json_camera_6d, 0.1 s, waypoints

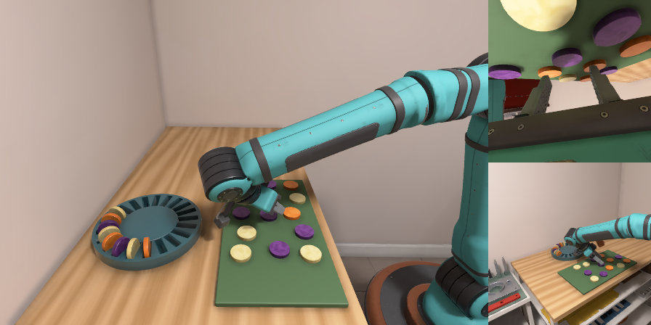R 62 106 689, 45 37 81, -77 -29 56, 58. Base. Camera 455, 1 -89 -45
{"arm": {"position": [0.062, 0.106, 0.689], "rotation": [-0.448, 0.880, -0.158, -0.774, -0.293, 0.561], "gripper": 0.058}, "base": [0.000, 0.000, 0.000]}

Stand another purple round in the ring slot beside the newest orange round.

{"arm": {"position": [0.060, 0.127, 0.699], "rotation": [-0.404, 0.910, -0.095, -0.780, -0.288, 0.556], "gripper": 0.058}, "base": [0.000, 0.000, 0.000]}
